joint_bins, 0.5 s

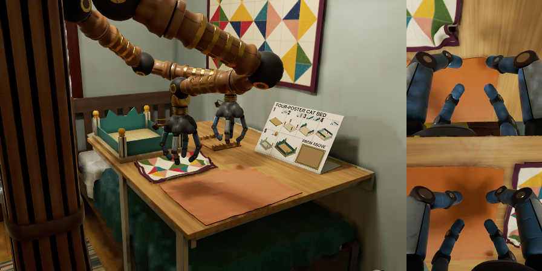R joints 19 67 -115 115 58 -79 59, 418 59 153, 0 0 -100, 71 71 0, 65, tips 0 -43 179, 42 0 179, 0 42 179, -42 0 179. L joints 35 58 -88 78 58 -85 -92, 747 177 153, 1 0 -100, 71 71 1, 65, tips 0 42 179, 42 0 179, 0 -42 179, -42 0 179. Torso joints 566. Base. Camera -214 -1116 645, 51 81 -29, 85 -53 2

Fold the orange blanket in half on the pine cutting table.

132 130 128 132 129 127 127 85 128 128 128 128 128 128 128 128 128 128 128 128 131 128 128 133 128 125 130 84 128 128 128 128 128 128 128 128 128 128 128 128 128 128 128 128
